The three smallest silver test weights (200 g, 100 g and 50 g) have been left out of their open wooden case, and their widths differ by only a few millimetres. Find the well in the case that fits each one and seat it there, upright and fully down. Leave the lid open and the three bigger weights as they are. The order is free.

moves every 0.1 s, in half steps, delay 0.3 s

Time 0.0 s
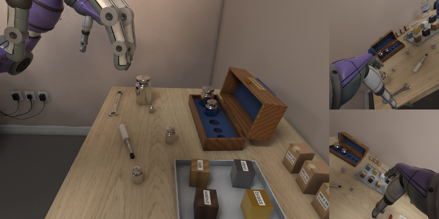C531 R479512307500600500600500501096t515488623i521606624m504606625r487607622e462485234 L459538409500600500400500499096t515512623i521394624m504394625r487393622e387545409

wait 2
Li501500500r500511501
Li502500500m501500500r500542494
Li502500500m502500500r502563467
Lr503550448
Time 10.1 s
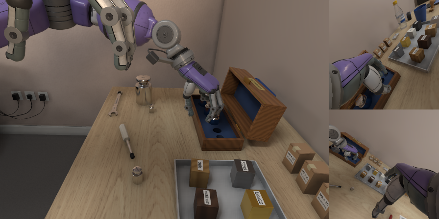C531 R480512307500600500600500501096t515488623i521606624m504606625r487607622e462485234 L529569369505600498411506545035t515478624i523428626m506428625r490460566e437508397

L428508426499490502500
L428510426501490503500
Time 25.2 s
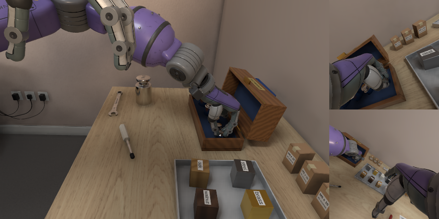C531 R480512307500600500600500501096t515488623i521606624m504606625r487607622e462485234 L546580367505600501402505482008t515466624i523444626m506442626r490457556e452506382

Lt500493498i499504498
Lt500497499i500502499m500502499
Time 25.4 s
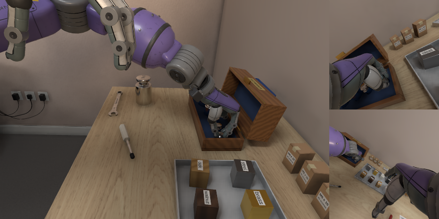C531 R480512307500600500600500501096t515488623i521606624m504606625r487607622e462485234 L546581367505600501402505482008t515466624i523444626m506442625r490457556e452506382

Lt500501500i500499500m500499500
hold
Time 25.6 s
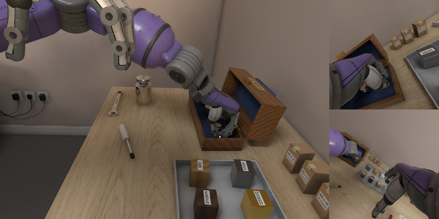C531 R479512307500600500600500501096t515488623i521606624m504606625r487607622e462485234 L546581367505600501402506482008t515466624i523444626m506442626r490457556e452506382

Lt500501500i500498500m500498500
Lt500502500i500498500m500498500
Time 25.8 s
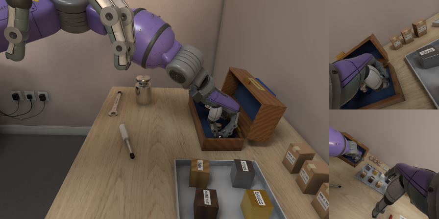C531 R479512307500600500600500501096t515488623i521606624m504606625r487607622e462485234 L546581367505600501402506482009t515467625i524444625m506442625r490457556e452506382

Lt500503500i500496500m500496500
Lt500507500i500490500m500492500r500501504
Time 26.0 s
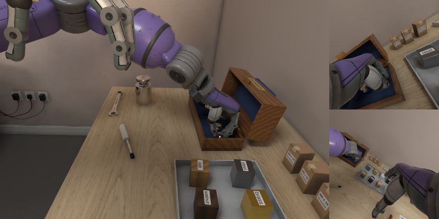C531 R479512307500600500600500501096t515488623i521606624m504606625r487607622e462485234 L546581367505600501402505482011t515467625i524443626m506441626r490457556e452506382

Lt500505500i500492500r500502506
Lr500502507
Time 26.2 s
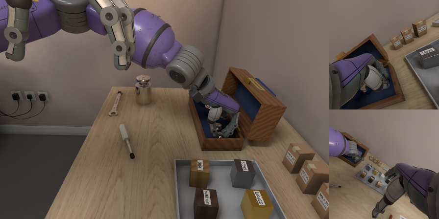C531 R480512307500600500600500501096t515488623i521606624m504606625r487607622e462485234 L546581367505600501402505482013t515469625i524441625m506440626r490457556e452506382

Lr500501505
Lr500500503
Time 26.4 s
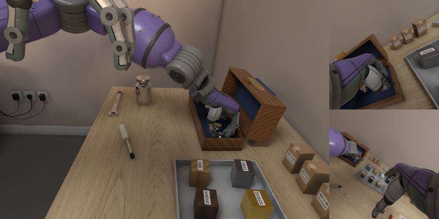C531 R480512307500600500600500501096t515488623i521606624m504606625r487607622e462485234 L546581367505600501402505482022t515472625i524435625m506435626r490458559e452506382

Lr500500502
hold
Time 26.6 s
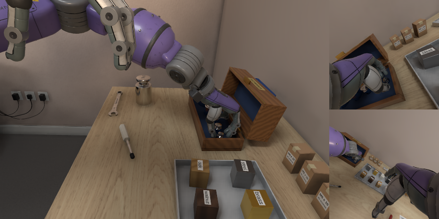C531 R480512307500600500600500501096t515488623i521606624m504606625r487607622e462485234 L546581367505600501402505482026t515474625i524433625m506432626r490460563e452506382

hold
L500478500
L498452499
L492424499
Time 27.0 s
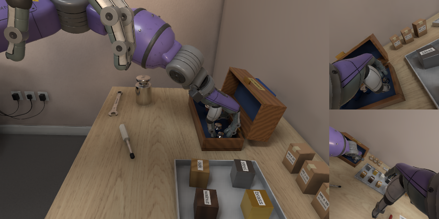C531 R480512307500600500600500501096t515488623i521606624m504606625r487607622e462485234 L546581367505600501402505482027t515474625i524433625m506432626r490460566e452506382

L483408500
L460408497
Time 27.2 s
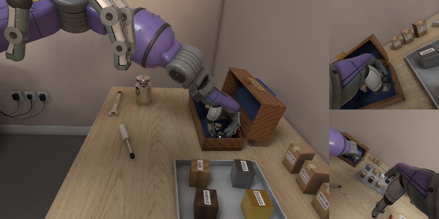C531 R480512307500600500600500501096t515488623i521606624m504606625r487607622e462486234 L546580367505600501402505482027t515474625i524433625m506432626r490460566e452506382

L433420495
L414440494
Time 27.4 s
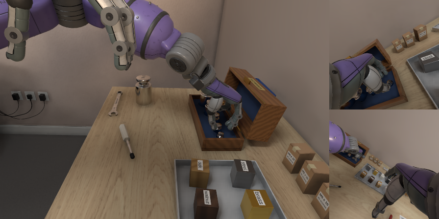C531 R480512307500600500600500501096t515488623i521606624m504606625r487607622e462486234 L545572367506600501402506482027t515474625i524433625m506432626r490460566e450502383

L412460495
L428476497
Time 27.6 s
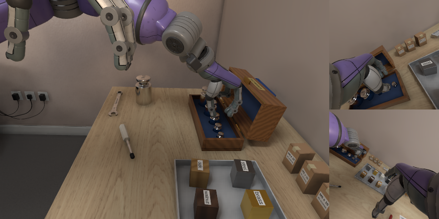C531 R480512307500600500600500501096t515488623i521606624m504606625r487607622e462486234 L542562367506600501402506482027t515474625i524433625m506432626r490460566e445498386

L447486498
L473496498
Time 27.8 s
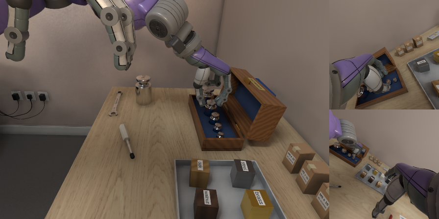C531 R479512307500600500600500501096t515488623i521606624m504606625r487607622e462486234 L533555366506600501402506482027t515474625i524433625m506432626r490460566e438494390

hold
L500502500
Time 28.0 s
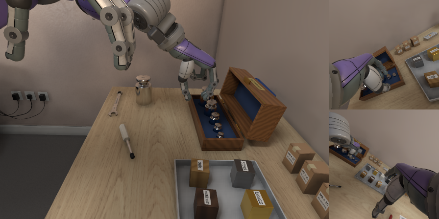C531 R479512307500600500600500501096t515488623i521606624m504606625r487607622e462486234 L525552366507600501402507482027t515474625i524433625m506432626r490460566e431493394

hold
hold
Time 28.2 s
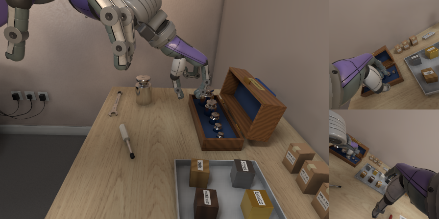C531 R479512307500600500600500501096t515488623i521606624m504606625r487607622e462486234 L521551366506600501402506482027t515474625i524433625m506432626r490460566e428493396

L500500500
hold
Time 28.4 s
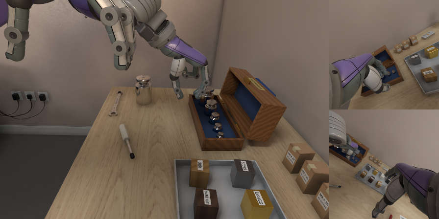C531 R480512307500600500600500501096t515488623i521606624m504606625r487607622e462486234 L521551366506600501402506482027t515474625i524433625m506432626r490460566e428493396

hold
hold
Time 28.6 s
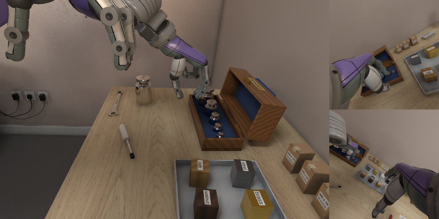C531 R479512307500600500600500501096t515488623i521606624m504606625r487607622e462485235 L521551366506600501402506482027t515474625i524433625m506432626r490460566e428493396

hold
hold
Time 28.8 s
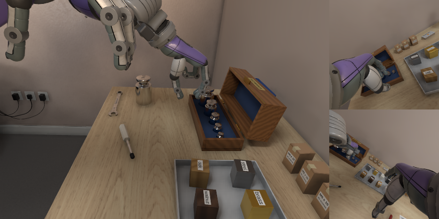C531 R479512307500600500600500501096t515488623i521606624m504606625r487607622e462485235 L521551366505600501402506482027t515474625i524433625m506432626r490460566e428493396

hold
hold
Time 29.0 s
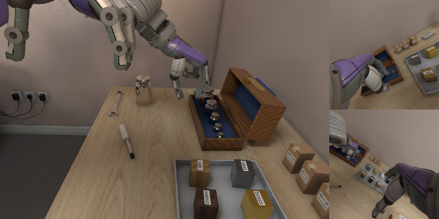C531 R480512307500600500600500501096t515488623i521606624m504606625r487607622e462485234 L521551366505600501402505482027t515474625i524433625m506432626r490460566e428493396

hold
hold
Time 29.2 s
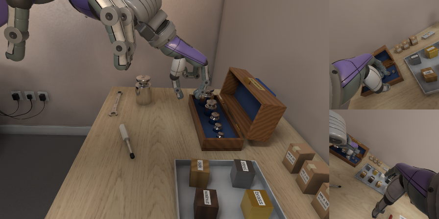C531 R479512307500600500600500501096t515488623i521606624m504606625r487607622e462485234 L521551366505600501402505482027t515474625i524433625m506432626r490460566e428493396

done
